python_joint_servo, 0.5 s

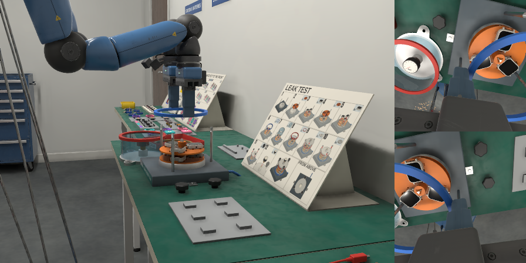R joints -9 10 98 -1 -108 11, 486 -160 195, 0 -2 -100, -4 -100 2, 0. L joints -26 18 87 -1 -105 24, 494 14 196, 0 2 -100, -3 -100 -2, 0. Torso joints 842. Base. Camera 148 -1205 342, 32 93 -18, 94 -33 1
right.servo_j([-0.153, 0.176, 1.709, -0.024, -1.889, 0.191])
right.gripper.move(0.000)
left.servo_j([-0.453, 0.311, 1.522, -0.013, -1.840, 0.417])
left.gripper.move(0.000)
torso.move(0.842)
base.move(0.000, 0.000, 0.000)

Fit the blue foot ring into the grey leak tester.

right.servo_j([-0.158, 0.179, 1.707, -0.004, -1.887, 0.195])
left.servo_j([-0.454, 0.312, 1.523, 0.008, -1.832, 0.418])
base.move(0.001, 0.001, 0.001)
